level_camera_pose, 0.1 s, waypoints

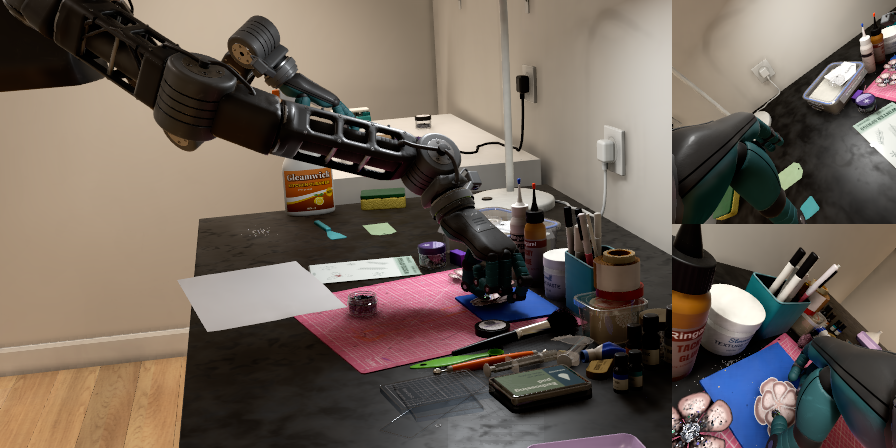R 194 454 1347, 1 100 -3, 59 -3 -81, 30, tips 16 15 107, 16 76 106, 7 44 72, -10 40 64. L -47 278 1788, 0 100 0, -99 0 -11, 96, tips 15 12 123, 21 -106 124, 4 -106 125, -13 -107 122. Camera 462, -2 23 97, 100 8 0
R549613587501600497559497419030t500500500i500500500m500500500r500500500 L488570697500600500401500489096t500500500i500500500m500500500r500500500

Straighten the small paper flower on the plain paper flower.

R548614587502600497558497419038t499495500i499507499
